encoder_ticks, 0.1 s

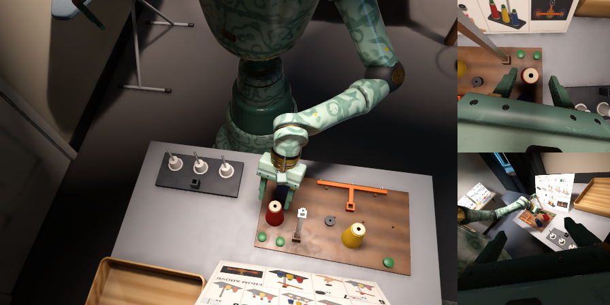R joints 60 47 -37 119 -92 74 -30, 401 -72 516, 7 91 -40, 96 -18 -23, 110. L joints 3 43 -12 109 49 -87 -116, 439 392 139, 47 15 -87, 27 -96 -1, 61. Torso joints 463. Base. Camera 719 589 1020, -31 -38 -87, -64 76 -10
2729,2577,1626,3403,1003,2888,1709,110,2077,2534,1914,3288,2602,1056,729,61,463,0,0,2048

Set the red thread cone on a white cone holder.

2729,2577,1626,3403,1003,2889,1708,110,2079,2537,1914,3276,2600,1070,720,61,463,0,0,2048
